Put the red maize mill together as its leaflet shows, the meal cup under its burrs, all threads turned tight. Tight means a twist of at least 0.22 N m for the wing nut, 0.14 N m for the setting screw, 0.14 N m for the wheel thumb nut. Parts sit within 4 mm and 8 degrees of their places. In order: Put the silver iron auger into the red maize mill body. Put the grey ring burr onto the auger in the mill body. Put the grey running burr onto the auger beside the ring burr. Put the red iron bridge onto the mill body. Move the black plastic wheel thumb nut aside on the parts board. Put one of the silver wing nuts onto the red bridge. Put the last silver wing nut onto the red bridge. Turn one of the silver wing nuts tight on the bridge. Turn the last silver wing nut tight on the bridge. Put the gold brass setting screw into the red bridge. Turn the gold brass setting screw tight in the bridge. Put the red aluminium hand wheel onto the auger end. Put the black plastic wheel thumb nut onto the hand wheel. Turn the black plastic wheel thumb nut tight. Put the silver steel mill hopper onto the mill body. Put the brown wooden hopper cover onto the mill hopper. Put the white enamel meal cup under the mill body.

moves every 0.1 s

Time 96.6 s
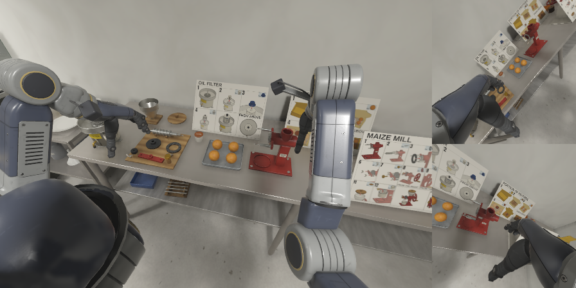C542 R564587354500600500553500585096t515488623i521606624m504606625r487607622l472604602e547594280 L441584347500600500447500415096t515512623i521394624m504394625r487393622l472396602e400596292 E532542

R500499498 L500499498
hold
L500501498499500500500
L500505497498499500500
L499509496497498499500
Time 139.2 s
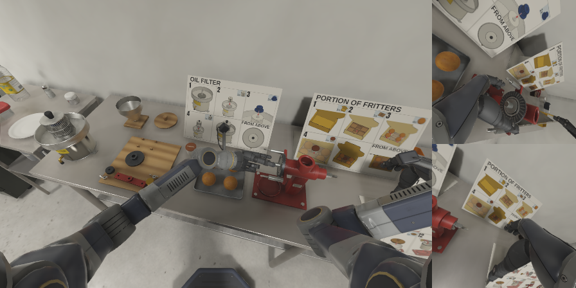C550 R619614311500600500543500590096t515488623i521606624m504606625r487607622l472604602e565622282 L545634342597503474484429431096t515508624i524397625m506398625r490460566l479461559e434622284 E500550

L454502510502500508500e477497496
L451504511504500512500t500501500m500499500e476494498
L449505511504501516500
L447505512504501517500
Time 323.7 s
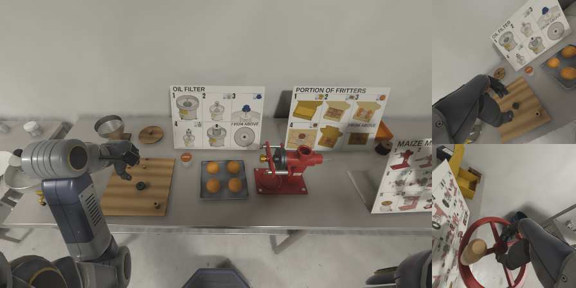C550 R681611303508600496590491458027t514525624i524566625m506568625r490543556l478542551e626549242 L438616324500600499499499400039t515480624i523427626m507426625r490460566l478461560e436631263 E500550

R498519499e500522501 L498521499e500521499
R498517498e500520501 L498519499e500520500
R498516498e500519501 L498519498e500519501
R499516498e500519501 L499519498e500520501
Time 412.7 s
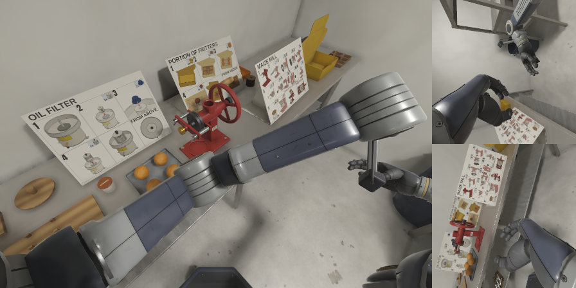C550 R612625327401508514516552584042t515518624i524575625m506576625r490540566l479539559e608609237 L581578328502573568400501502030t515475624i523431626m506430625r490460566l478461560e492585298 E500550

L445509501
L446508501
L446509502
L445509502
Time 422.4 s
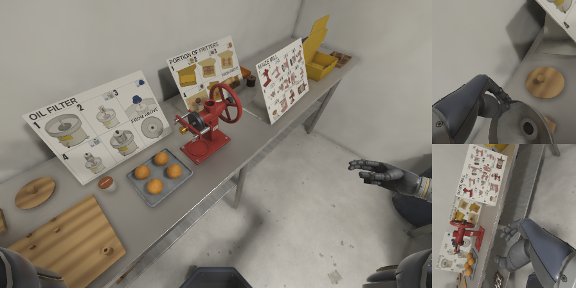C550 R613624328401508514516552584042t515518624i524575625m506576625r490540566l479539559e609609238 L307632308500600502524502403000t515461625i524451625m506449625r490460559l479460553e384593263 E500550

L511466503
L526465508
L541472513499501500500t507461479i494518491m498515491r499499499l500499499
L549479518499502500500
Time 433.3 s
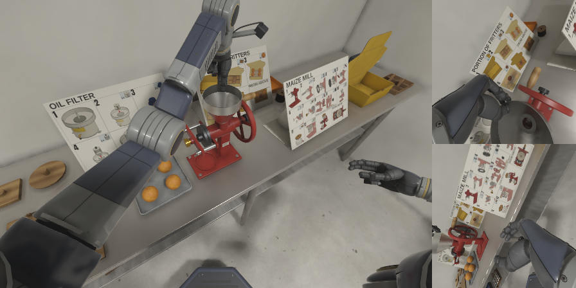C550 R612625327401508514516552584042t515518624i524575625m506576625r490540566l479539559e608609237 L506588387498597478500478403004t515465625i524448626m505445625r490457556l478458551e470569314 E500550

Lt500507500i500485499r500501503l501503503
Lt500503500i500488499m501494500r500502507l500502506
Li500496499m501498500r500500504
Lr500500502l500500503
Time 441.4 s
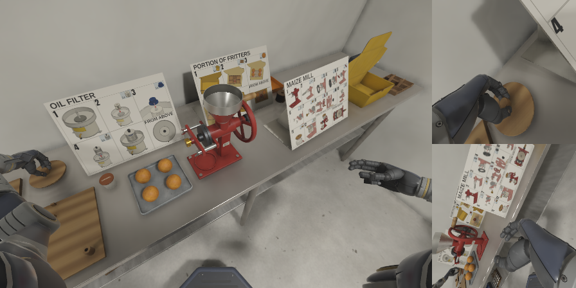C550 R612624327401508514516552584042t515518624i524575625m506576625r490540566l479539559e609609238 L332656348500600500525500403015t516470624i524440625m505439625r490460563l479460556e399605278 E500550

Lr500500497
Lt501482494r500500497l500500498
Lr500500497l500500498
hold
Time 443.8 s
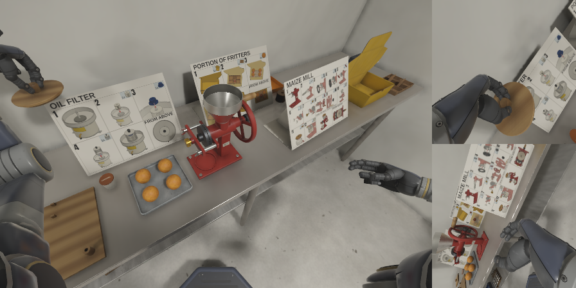C550 R612624327401508514516552584042t515518624i524575625m506576625r490540566l479539559e609609237 L374572367500600500509500400015t515470624i525441625m507439625r490457556l478458551e401579299 E500550

L544478518500504499500
L546482518500504500500
L547484518500504500500
L548487516500504499500
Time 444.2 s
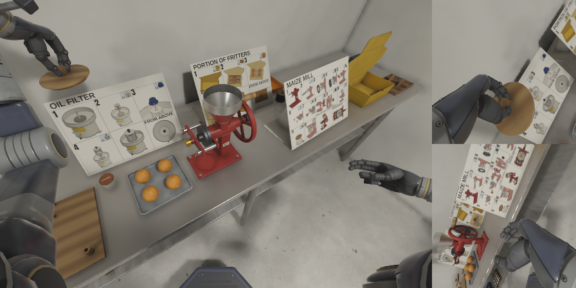C550 R612624327401508514516552584042t515518624i524575625m506576625r490540566l479539559e609609237 L395565375500600500503500400015t515470624i525441625m507439625r490457556l478458551e409574306 E500550

L548489516500504499500
L549491515500504500500e520494511
L550493514501504500500
L550495512501504500500t504474490m498516492
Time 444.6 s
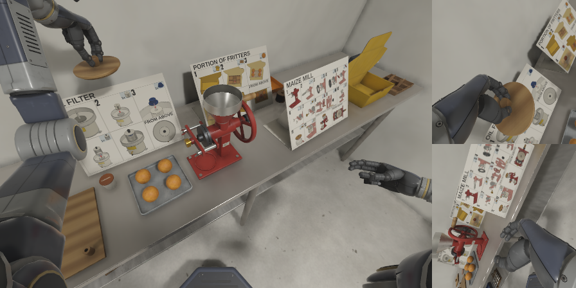C550 R612625327401508514516552584042t515518624i524575625m506576625r490540566l479539559e609609237 L417562382500600500497500400015t515470624i525441625m507439625r490457556l478458551e418572311 E500550

L550497511500504500500
L551498510500504500500
L551500508500504499500
L551501506500504499500
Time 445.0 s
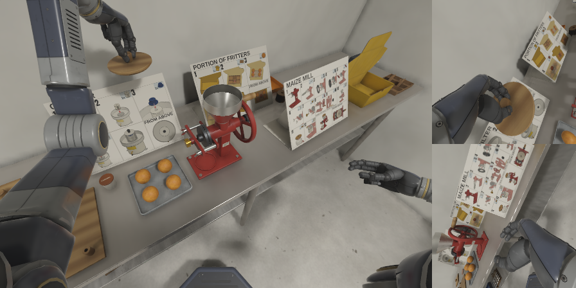C550 R612625327401508514516552584042t515518624i524575625m506576625r490540566l479539559e609609237 L440562387500600500491500400014t517470624i524441625m505440625r490457556l478458551e429571315 E500550

L552502504500504500500
L552503501501504500500t501474490m501514493
L551504499501504499500
L551504496500504499500
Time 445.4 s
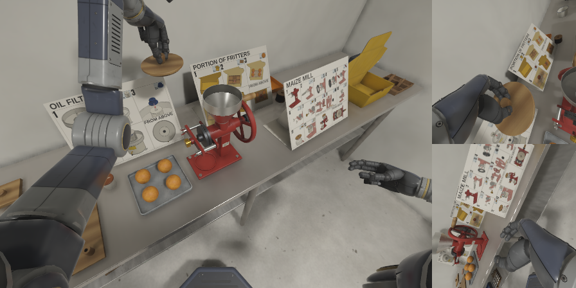C550 R612625327401508514516552584042t515518624i524575625m506576625r490540566l479539559e608609237 L463563388500600500485500401014t517470624i525441625m507440625r490457556l478458551e441572317 E500550

L551505494500504500500
L550505490500504500500
L550505487500504500500
L548506483500504500500t500474490
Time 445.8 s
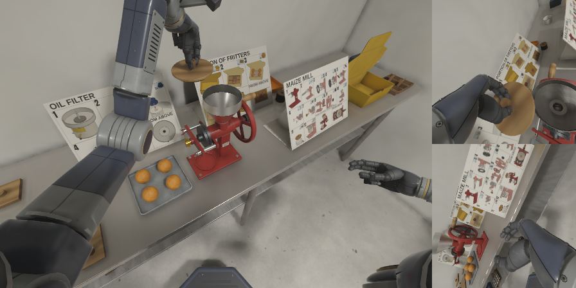C550 R612625327401508514516552584042t515518624i524575625m506576625r490540566l479539559e608609237 L486566383500600500479500402014t517470624i525441625m507440625r490457556l478458551e452574317 E500550

L547506479500504499500
L543507475500504499500
L537508474500503500500e516510495
L525511480
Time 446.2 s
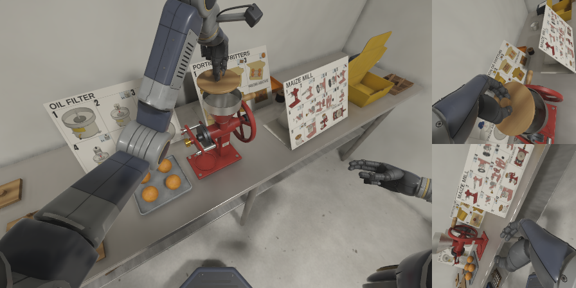C550 R612625327401508514516552584042t515518624i524575625m506576625r490540566l479539559e608609237 L502569374500600500474500403014t517470624i525441625m507440625r490457556l478458551e461578315 E500550

L512513488
L504509494
hold
hold
hold
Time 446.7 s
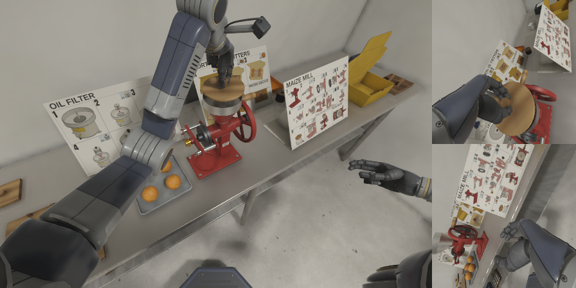C550 R612624327401508514516552584042t515518624i524575625m506576625r490540566l479539559e608609237 L506573371500600500474500403014t517470624i525441625m507440625r490457556l478458551e462582313 E500550

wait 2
L498498499
L497498498
L497499498
hold
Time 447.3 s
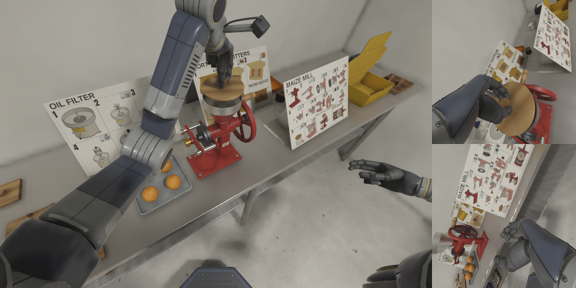C550 R612625327401508514516552584042t515518624i524575625m506576625r490540566l479539559e608609237 L506573371500600500474500403014t517470624i525441625m507440625r490457556l478458551e462582313 E500550

hold
L499506499500500501500t499474490i497511496
L500513499500500502500
L499515499
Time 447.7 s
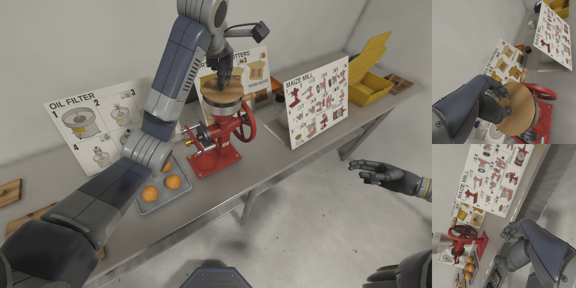C550 R612625327401508514516552584042t515518624i524575625m506576625r490540566l479539559e608609237 L506576371498600500474499403014t516470624i524441625m507439625r490457556l478458551e462583313 E500550

L499512498
L499506498
hold
hold
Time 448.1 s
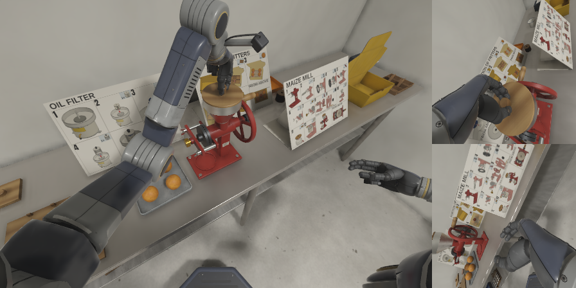C550 R612624327401508514516552584042t515518624i524575625m506576625r490540566l479539559e608609237 L506579371498600500474500403014t515469624i524441625m507439625r490457556l478458551e462586312 E500550

Lt500481494i498509497m499512495
Lt500493498i499503499m499504498
Lt500501500i500499500m500499500
Lt500502500i500498500m500498500
Lt500503500i500497500m501497500
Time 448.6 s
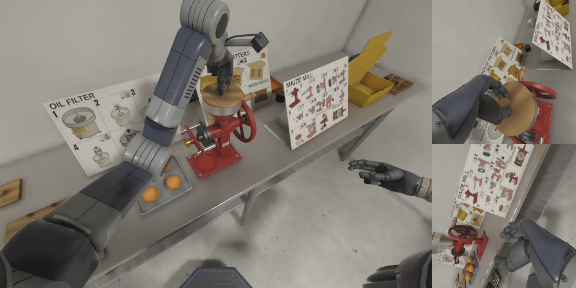C550 R612625327401508514516552584042t515518624i524575625m506576625r490540566l479539559e608609237 L506579371498600500474499403019t515472624i524439625m507437625r490457556l478458551e462586312 E500550

L498500499t500504500i500496500m500496500
Lt500507500i500490500m500492500r500500503l501502502
Lt500504500r500501504l500501502
Lr500502507l500502505
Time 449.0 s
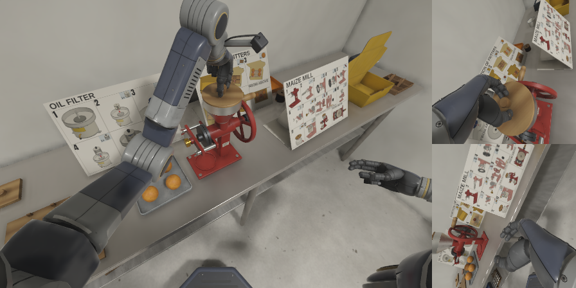C550 R612624327401508514516552584042t515518624i524575625m506576625r490540566l479539559e608609237 L506579371498600500474499403033t515478624i524430625m507429625r490458559l478459553e461586312 E500550

Li499498500r500500504l500500504
Lr500500503l500500502
Lr500500502l500500502
Lr500500502
Lr500500502
Lr500501501l501500501
L499498498r500501501l501500501
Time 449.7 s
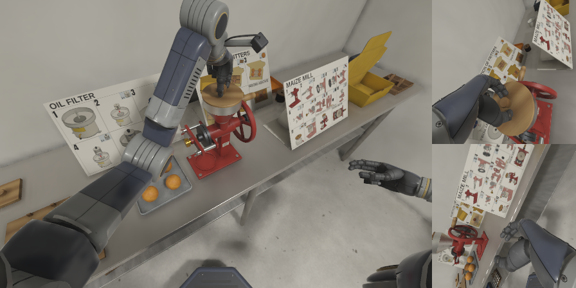C550 R612625327401508514516552584042t515518624i524575625m506576625r490540566l479539559e608609237 L506579371498600500474499403034t515478624i523429625m507428625r490459565l478460558e461586312 E500550

L499491499
L499484499t500505500i500495500m499495500l500501501
L499478498t500513500i500487500m499487500
L499476498t500521500i500480500m500480500
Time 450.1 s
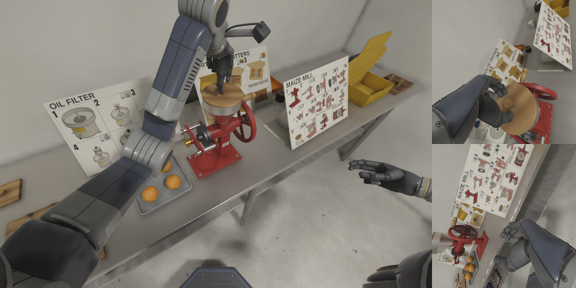C550 R612625327401508514516552584042t515518624i524575625m506576625r490540566l479539559e608609237 L506573371498600500474499403045t515483624i523423625m506423625r490460566l478461559e463582313 E500550

L499483499t500525500i500476500m500476500
Lt500522499i500482500m500478500
hold
Li500495499
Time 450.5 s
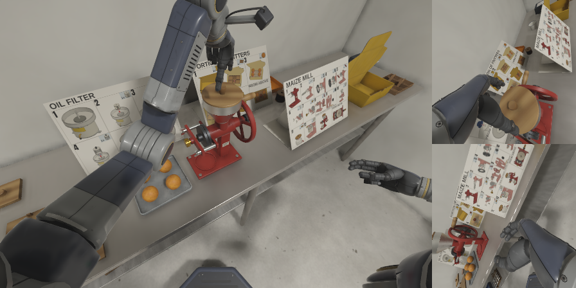C550 R612625327401508514516552584042t515518624i524575625m506576625r490540566l479539559e608609237 L506569371498600500474499403096t515511623i524397625m506395626r490460566l478461559e463578314 E500550

Li500497499
hold
R499497499 L499497498
R499491499e501491502 L499491498e499491501
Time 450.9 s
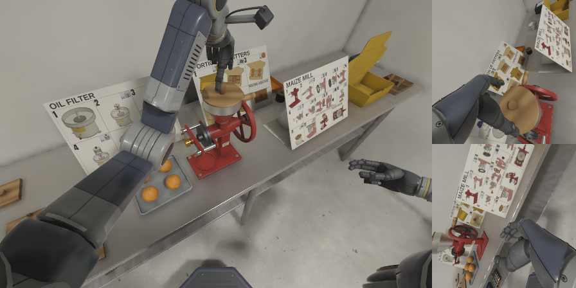C550 R612624327401508514516552584042t515518624i524575625m506576625r490540566l479539559e608609237 L506569371498600500474499403096t515512623i524394624m506394625r490460566l478461559e463578314 E500550

R499482499e501482501 L498483499e499482500
R499476498e501478501 L498476499e500476501
R499474498e501479501 L498474498e501475501
R499476499e501479502 L499476498e501477501
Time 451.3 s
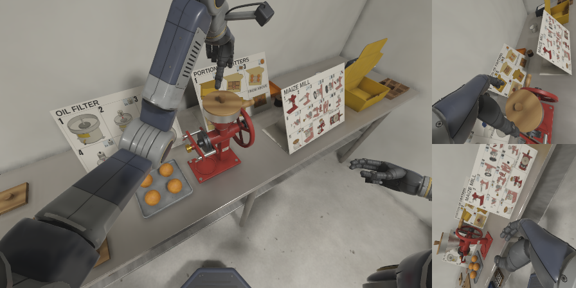C550 R612623327401508514516552584042t515518624i524575625m506576625r490540566l479539559e608610237 L506567371498600500474499403096t515512623i524394624m506394625r490460566l478461559e463578315 E500550

R499479499e501479502 L499480499e501479500
R499479499e501479502 L499480499e501479500
R499480499e500479502 L499480499e500480500
R498484499e500480502 L499485499e499483499
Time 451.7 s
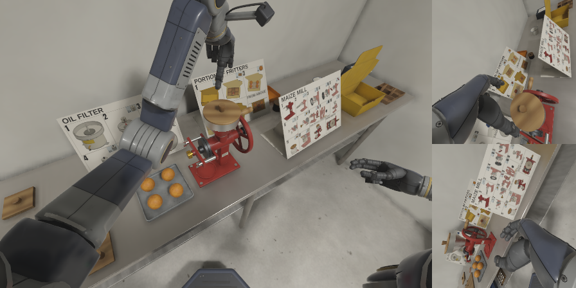C550 R612623327401508514516552584042t515518624i524575625m506576625r490540566l479539559e608610237 L506568371498600500474499403096t515512623i524394624m506394625r490460566l478461559e463578315 E500550

Re500488502 L498493498
L498499498
hold
hold
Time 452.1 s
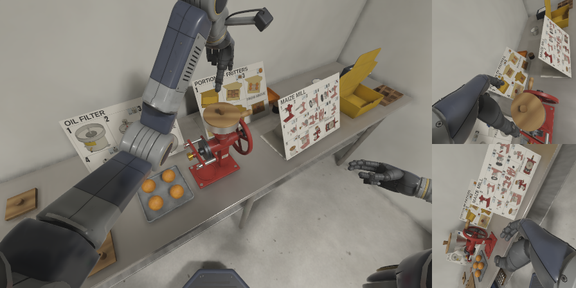C550 R612625327401508514516552584042t515518624i524575625m506576625r490540566l479539559e608609237 L506570371498600500474499403096t515512623i524394624m506394625r490460566l478461559e463578314 E500550

hold
hold
L497498499500501501500
L493498502
L488499505501502501500e488497503
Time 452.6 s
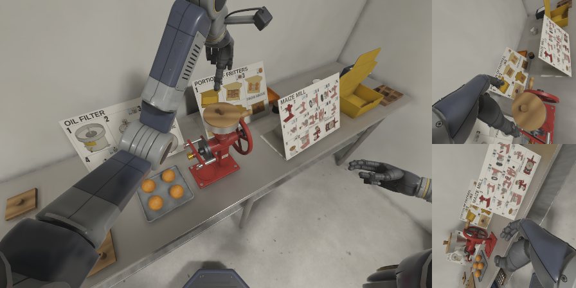C550 R612625327401508514516552584042t515518624i524575625m506576625r490540566l479539559e608609237 L505569372497600500473499404096t515512623i524394624m506394625r490460566l478461559e462578315 E500550

L482499507502504502500e480495505
L476499509502505503500e475494505
L470499510501506504500e470493504
L464500511501506504500e463492503
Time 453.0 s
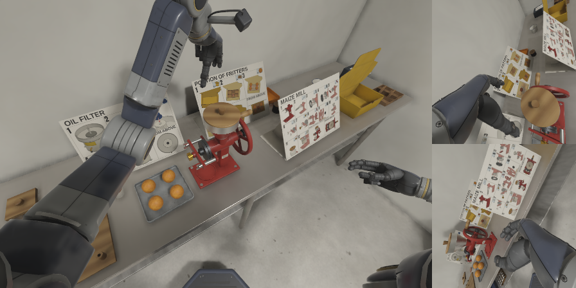C550 R612625327401508514516552584042t515518624i524575625m506576625r490540566l479539559e608609237 L495569376492600502466499406096t515512623i524394624m506394625r490460566l478461559e451576316 E500550

L459502511500506504500e459491501
L453505510499507505500e454489498
L447507509499507505500e450489494
L442509506498506504500e448489489
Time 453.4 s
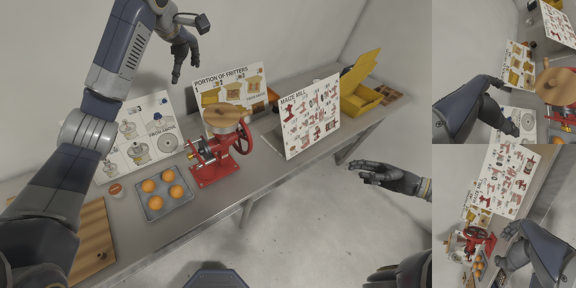C550 R612625327401508514516552584042t515518624i524575625m506576625r490540566l479539559e608609237 L475571381485599503457496410096t515512623i524394624m506394625r490460566l478461559e431571316 E500550

L439511503497506503500e448487485
L436513499496505503500e448488479
L433514494496503502500e449486475
L433515490495502500500e452485471
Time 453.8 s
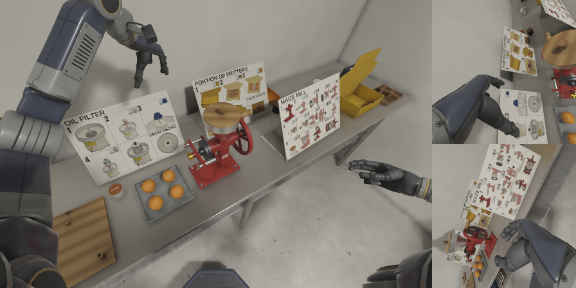C550 R612624327401508514516552584042t515518624i524575625m506576625r490540566l479539559e609609237 L447577382480598499451489414096t515512623i524394624m506394625r490460566l478461559e408566307 E500550

L434515486495501498500e456487467
L436515482495500497500e461489465
L440514480496499497500e466489465
L445513479497498496500e471490466
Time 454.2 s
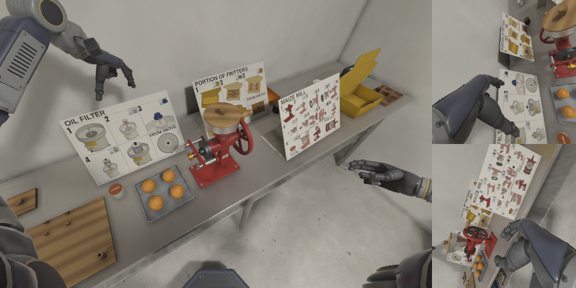C550 R612625327401508514516552584042t515518624i524575625m506576625r490540566l479539559e609609237 L420584375483598491450484415096t515512623i524394624m506394625r490460566l478461559e390560291 E500550

R500499499e500498501 L450511478497497496500e477490467
Re501501501 L456510478498497496500e481491470
L463508480498497496500e486493474
L471505483499497497500e490495480
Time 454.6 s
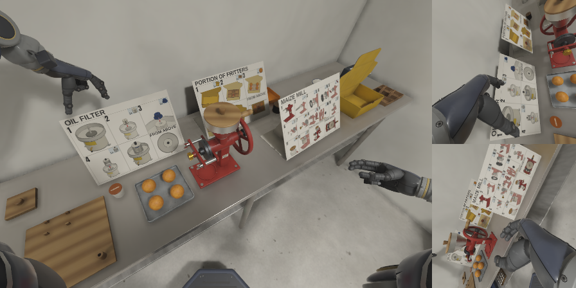C550 R612624327401508514516552584042t515518624i524575625m506576625r490540566l479539559e609609237 L400589366490599488453484413096t515512623i524394624m506394625r490460566l478461559e381556278 E500550

L479504487499498498500e493494484
L487503491500499499500e496497491
L494501495500499499500e498498495
Re500501501
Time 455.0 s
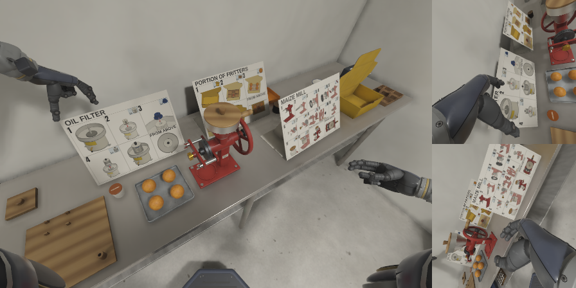C550 R612625327401508514516552584042t515518624i524575625m506576625r490540566l479539559e609609238 L394591362492599487455485412096t515512623i524394624m506394625r490460566l478461559e379555273 E500550

hold
hold
hold
hold
hold
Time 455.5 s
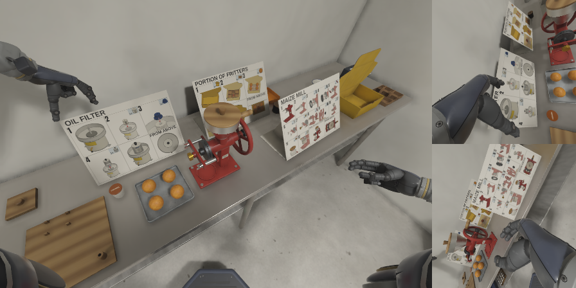C550 R612625327401508514516552584042t515518624i524575625m506576625r490540566l479539559e609609238 L394590362493599487455485412096t515512623i524394624m506394625r490460566l478461559e379555273 E500550

hold
L501500499
hold
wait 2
B501498499
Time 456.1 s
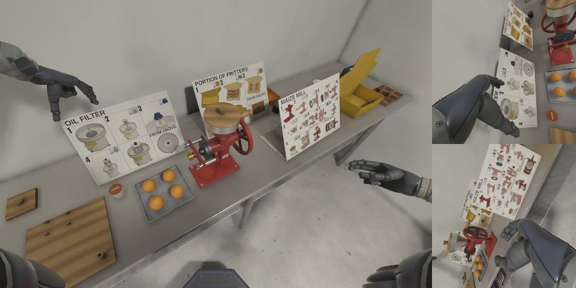C550 R612625327401508514516552584042t515518624i524575625m506576625r490540566l479539559e609609237 L394591362493599487455485412096t515512623i524394624m506394625r490460566l478461559e379555273 E500550

B505494498
B510487495
B514480492
B519473489
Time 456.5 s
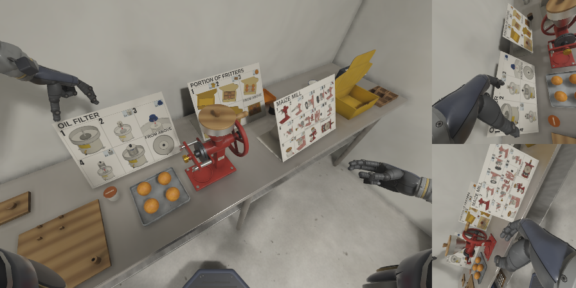C550 R613624328401508514517552584042t515518624i524575625m506576625r490540566l479539559e610609239 L395591363493599487455485412096t515512623i524394624m506394625r490460566l478461559e380556274 E500550

B524467487
B528461486
B530456484
B533452482
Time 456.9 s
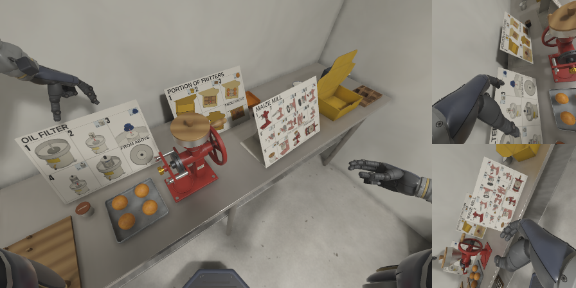C550 R613624328401508514516552584042t515518624i524575625m506576625r490540566l479539559e612609239 L395591363493599487455485412096t515512623i524394624m506394625r490460566l478461559e382555276 E500550

B536449480
B538447479
B539445479
B539443478
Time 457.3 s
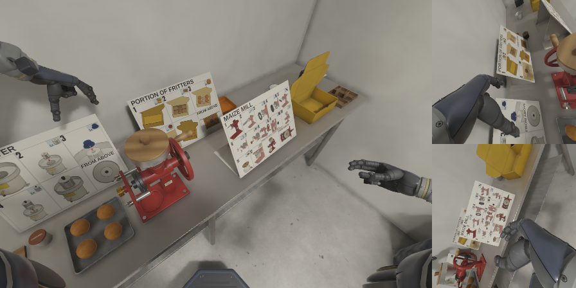C550 R612625327401508514516552584042t515518624i524575625m506576625r490540566l479539559e609609238 L394591362493599487455485412096t515512623i524394624m506394625r490460566l478461559e379556273 E500550

B539443478
B539444479
B538446479
B536448480
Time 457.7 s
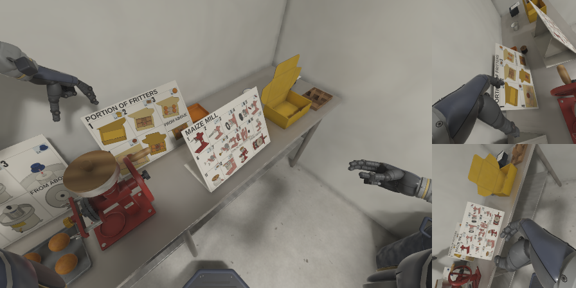C550 R612625327401508514516552584042t515518624i524575625m506576625r490540566l479539559e612609238 L394591362493599487455485412096t515512623i524394624m506394625r490460566l478461559e382555276 E500550

B534452482
B531457484
B527462485
L497500497 B523467487
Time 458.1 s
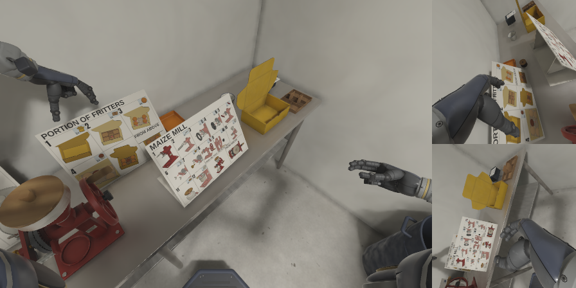C550 R612625327401508514516552584042t515518624i524575625m506576625r490540566l479539559e610609237 L394590362492599486455484412096t515512623i524394624m506394625r490460566l478461559e380555274 E500550

B519472489
B515479492
B510486495
B505493497
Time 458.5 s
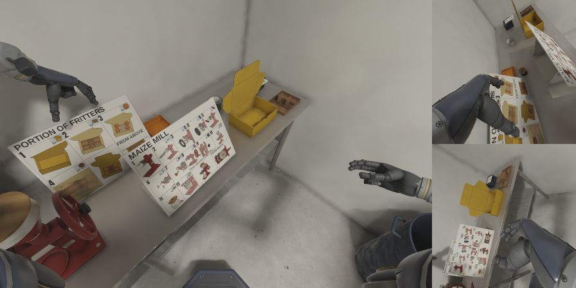C550 R612625327401508514516552584042t515518624i524575625m506576625r490540566l479539559e608609237 L394590362492599487455485412096t515512623i524394624m506394625r490460566l478461559e378555273 E500550

B503497498
B507496497
B514491495
B521485492
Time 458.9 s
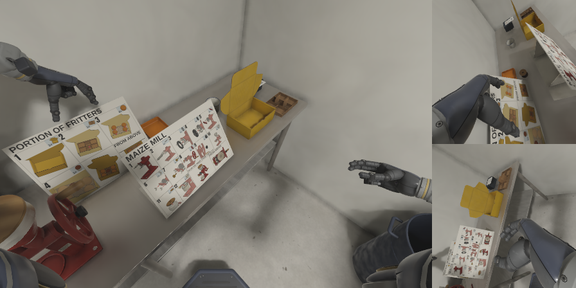C550 R613624328401508514517552584042t515518624i524575625m506576625r490540566l479539559e610609239 L395591363493599487455485412096t515512623i524394624m506394625r490460566l478461559e380556275 E500550

B528480489
B534476487
B540472485
B544469483
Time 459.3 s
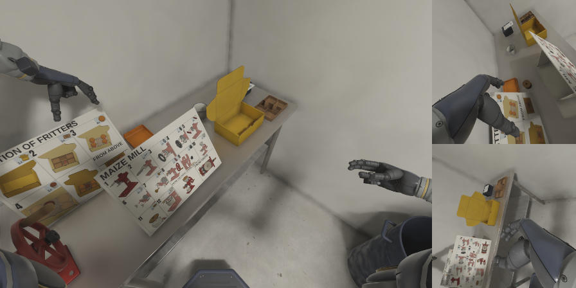C550 R612625328401508514516552584042t515518624i524575625m506576625r490540566l479539559e609609238 L394591363493599487455485412096t515512623i524394624m506394625r490460566l478461559e379556274 E500550

B548466481
B551463480
B553461479
B555460478
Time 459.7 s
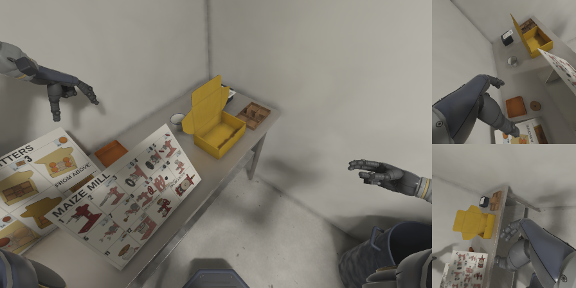C550 R613624328401508514516552584042t515518624i524575625m506576625r490540566l479539559e612609240 L394591362493599487455485412096t515512623i524394624m506394625r490460566l478461559e382556277 E500550

B556459477
B556459477
B555460478
B554462479
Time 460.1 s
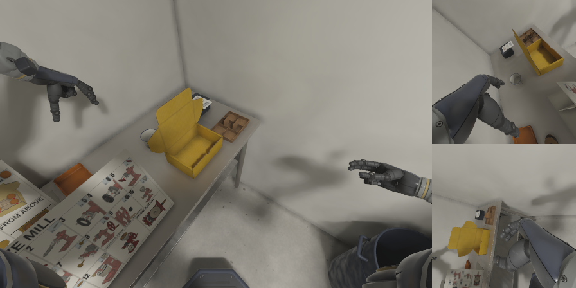C550 R612625327401508514516552584042t515518624i524575625m506576625r490540566l479539559e609609237 L394591362493599487455485412096t515512623i524394624m506394625r490460566l478461559e378556272 E500550

B551464480
B547466481
B543469483
B539473485
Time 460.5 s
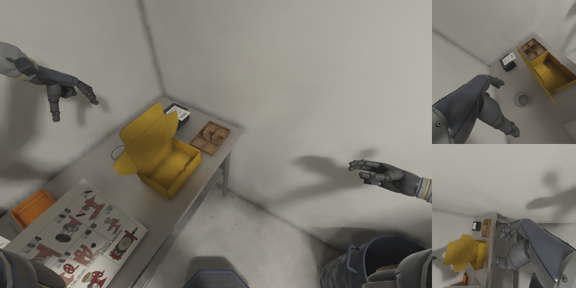C550 R612625327401508514516552584042t515518624i524575625m506576625r490540566l479539559e608609236 L394591362493599486455485412096t515512623i524394624m506394625r490460566l478461559e378555272 E500550

B533477487
B526481489
B520485492
B514491495
